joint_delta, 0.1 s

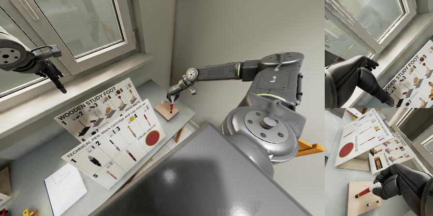R joints 85 84 -114 104 120 -36 -60, 419 -347 177, -1 3 -100, 54 84 2, 6, tips 12 29 104, 20 48 105, 5 46 104, -8 36 47, -18 35 43. L joints 123 29 -112 101 81 -67 74, 564 74 442, 0 0 -100, -100 0 0, 81, tips 13 10 103, 18 -89 104, 3 -90 105, -11 -90 102, -24 -88 86. Torso joints 790. Base. Head -36 55. Camera 112 -44 709, 46 -33 -82, -59 -81 0

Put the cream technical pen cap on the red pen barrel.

R489494498493508511486494t502512496i498491497m500495498r500500500l500500500 B500500500
